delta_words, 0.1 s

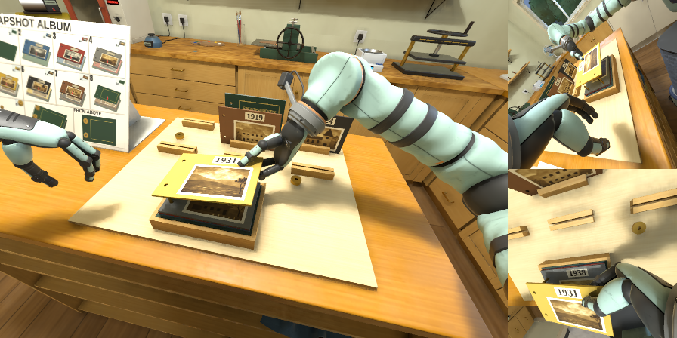R -4 226 265, -90 21 -38, 22 97 0, 0, tips 12 33 103, 19 42 105, 4 43 104. L -281 234 229, 0 100 0, -91 0 -41, 36, tips 13 -15 104, 20 -63 105, 6 -64 105. Base. Head -10 23. Camera 336, 4 66 75, 100 -6 0

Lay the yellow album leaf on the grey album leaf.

R down 2 tipaway 0t504527485i496484492m500488493 L right 0 close 1t500500500i500500500m500501500 B500500500 E500500
